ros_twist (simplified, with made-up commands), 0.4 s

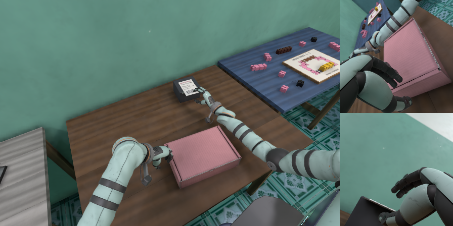R 698 -290 93, 89 15 -42, 45 -24 86, 39, tips 13 14 104, 18 65 105, 4 65 105. L 464 90 156, 0 0 -100, -5 100 0, 28, tips 13 -19 104, 18 -59 105, 3 -60 105. Base. Camera 190 229 768, 55 -37 -75, -61 -79 -5

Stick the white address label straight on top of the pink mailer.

right_twist: {linear: {x: 0.043, y: -0.014, z: -0.019}, angular: {x: 0.00, y: 0.00, z: 0.00}}
right_gripper: {position: 0.026}
right_thumb: {thumb_x: 0.000, thumb_y: 0.013, thumb_z: 0.000}
right_index: {index_x: 0.000, index_y: -0.015, index_z: 0.000}
right_middle: {middle_x: 0.000, middle_y: -0.015, middle_z: 0.000}
left_twist: {linear: {x: 0.000, y: 0.000, z: 0.000}, angular: {x: 0.00, y: 0.00, z: 0.00}}
left_gripper: {position: 0.028}
left_thumb: {thumb_x: 0.000, thumb_y: 0.000, thumb_z: 0.000}
left_index: {index_x: 0.000, index_y: 0.000, index_z: 0.000}
left_middle: {middle_x: 0.000, middle_y: 0.000, middle_z: 0.000}
cmd_vel: {linear: {x: 0.000, y: 0.000}, angular: {z: 0.000}}
